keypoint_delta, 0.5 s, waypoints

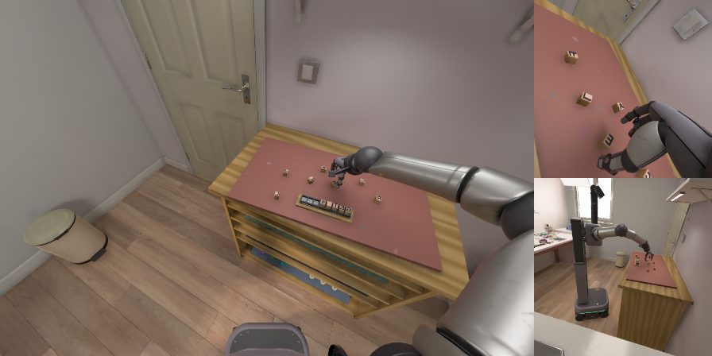R 249 507 457, 0 100 -1, -3 1 100, 39, tips 13 4 105, 13 74 105, 5 37 62, -8 34 55. Base. Head 0 48. Camera 1432, 0 74 67, 100 0 0

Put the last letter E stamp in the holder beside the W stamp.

R506502507502501502498499502t500500500i500500500m500500500r500500500 B500500500
